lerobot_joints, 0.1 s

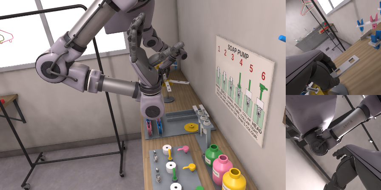R joints -60 -4 128 7 109 -10, 70 -301 657, 60 -28 75, -75 12 65, 96, tips 15 -12 123, 26 105 124, 5 106 125, -16 106 122, -40 102 103. L joints 7 34 45 19 -93 152, 202 637 167, -2 2 -100, 99 -11 -2, 18, tips 15 -30 124, 22 -63 125, 5 -62 125, -12 -43 56, -28 -40 51. Torso joints 769. Base. Camera -4 -820 747, 1 90 -44, 99 -8 -14
{"right_j1.pos": -59.9, "right_j2.pos": -3.7, "right_j3.pos": 128.4, "right_j4.pos": 7.3, "right_j5.pos": 109.3, "right_j6.pos": -10.2, "right_grip.pos": 100, "right_thumb_x.pos": 15.0, "right_thumb_y.pos": -12.1, "right_thumb_z.pos": 123.1, "right_index_x.pos": 25.9, "right_index_y.pos": 105.5, "right_index_z.pos": 124.4, "right_middle_x.pos": 5.0, "right_middle_y.pos": 106.4, "right_middle_z.pos": 125.3, "right_ring_x.pos": -16.1, "right_ring_y.pos": 106.2, "right_ring_z.pos": 121.7, "right_little_x.pos": -39.7, "right_little_y.pos": 102.0, "right_little_z.pos": 103.2, "left_j1.pos": 6.8, "left_j2.pos": 34.1, "left_j3.pos": 45.5, "left_j4.pos": 19.3, "left_j5.pos": -93.3, "left_j6.pos": 151.9, "left_grip.pos": 18, "left_thumb_x.pos": 15.4, "left_thumb_y.pos": -29.8, "left_thumb_z.pos": 124.2, "left_index_x.pos": 21.9, "left_index_y.pos": -62.9, "left_index_z.pos": 125.4, "left_middle_x.pos": 5.0, "left_middle_y.pos": -62.2, "left_middle_z.pos": 125.3, "left_ring_x.pos": -11.8, "left_ring_y.pos": -42.8, "left_ring_z.pos": 55.7, "left_little_x.pos": -27.7, "left_little_y.pos": -40.1, "left_little_z.pos": 50.5, "t1.pos": 769.3, "forward.pos": 0.0, "left.pos": 0.0, "turn_left.pos": 0.0}

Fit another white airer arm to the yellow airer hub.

{"right_j1.pos": -59.9, "right_j2.pos": -3.7, "right_j3.pos": 128.4, "right_j4.pos": 7.3, "right_j5.pos": 109.3, "right_j6.pos": -10.3, "right_grip.pos": 100, "right_thumb_x.pos": 15.0, "right_thumb_y.pos": -12.0, "right_thumb_z.pos": 123.1, "right_index_x.pos": 25.9, "right_index_y.pos": 105.4, "right_index_z.pos": 124.4, "right_middle_x.pos": 5.0, "right_middle_y.pos": 106.3, "right_middle_z.pos": 125.3, "right_ring_x.pos": -16.1, "right_ring_y.pos": 106.2, "right_ring_z.pos": 121.8, "right_little_x.pos": -39.7, "right_little_y.pos": 102.0, "right_little_z.pos": 103.2, "left_j1.pos": 6.6, "left_j2.pos": 34.1, "left_j3.pos": 45.8, "left_j4.pos": 19.5, "left_j5.pos": -93.5, "left_j6.pos": 152.0, "left_grip.pos": 20, "left_thumb_x.pos": 15.5, "left_thumb_y.pos": -29.3, "left_thumb_z.pos": 124.0, "left_index_x.pos": 21.8, "left_index_y.pos": -63.7, "left_index_z.pos": 125.3, "left_middle_x.pos": 5.0, "left_middle_y.pos": -63.0, "left_middle_z.pos": 125.2, "left_ring_x.pos": -11.7, "left_ring_y.pos": -42.8, "left_ring_z.pos": 55.6, "left_little_x.pos": -27.4, "left_little_y.pos": -39.8, "left_little_z.pos": 50.9, "t1.pos": 769.3, "forward.pos": 0.0, "left.pos": -0.2, "turn_left.pos": 0.0}
